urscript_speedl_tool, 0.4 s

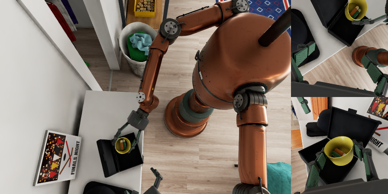R -116 915 55, -53 34 -78, -84 -37 41, 77. L -24 873 -105, -28 88 38, 77 -3 64, 138. Camera 1002, 0 95 33, 100 0 0

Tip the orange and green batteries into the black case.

speedl(in_tool([0.000, 0.002, 0.009, 0.00, 0.01, -1.26]), a=5) # right
rq_move(129) # right
speedl(in_tool([0.000, 0.000, 0.000, 0.00, 0.00, 0.00]), a=5) # left
rq_move(0) # left
